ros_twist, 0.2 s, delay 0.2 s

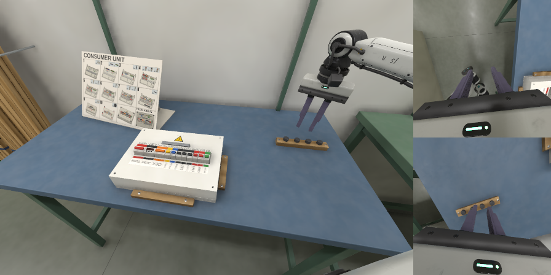R 493 -507 113, 0 1 -100, 81 59 1, 30. L 360 353 163, 0 0 -100, 92 -38 0, 55. Base. Camera 150 -26 474, 71 -23 -67, -30 -95 0

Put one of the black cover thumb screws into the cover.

right_twist: {linear: {x: -0.010, y: -0.051, z: -0.106}, angular: {x: 0.00, y: 0.00, z: -0.05}}
right_gripper: {position: 0.030}
left_twist: {linear: {x: 0.000, y: 0.000, z: 0.000}, angular: {x: 0.00, y: 0.00, z: 0.00}}
left_gripper: {position: 0.055}
cmd_vel: {linear: {x: 0.000, y: 0.000}, angular: {z: 0.00}}
